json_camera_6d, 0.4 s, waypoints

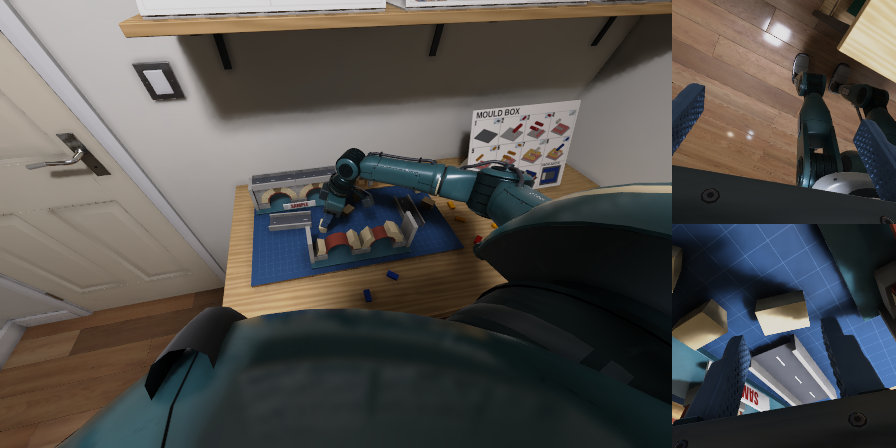R -29 -24 694, -32 57 76, -15 76 -63, 53. L -390 114 186, 0 64 77, 90 -34 28, 110. Base. Head -26 50. Camera 1408, 0 -64 -77
{"right": {"position": [-0.029, -0.024, 0.694], "rotation": [0.937, 0.312, 0.160, -0.145, 0.760, -0.634], "gripper": 0.053}, "left": {"position": [-0.390, 0.114, 0.186], "rotation": [-0.445, -0.688, 0.574, 0.896, -0.342, 0.284], "gripper": 0.110}, "base": [0.000, 0.000, 0.000], "head": [-0.461, 0.876]}

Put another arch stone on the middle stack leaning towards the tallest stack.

{"right": {"position": [-0.034, 0.001, 0.725], "rotation": [0.938, 0.305, 0.166, -0.135, 0.761, -0.635], "gripper": 0.053}, "left": {"position": [-0.390, 0.114, 0.186], "rotation": [-0.445, -0.688, 0.574, 0.896, -0.342, 0.285], "gripper": 0.110}, "base": [0.000, 0.000, 0.000], "head": [-0.460, 0.874]}
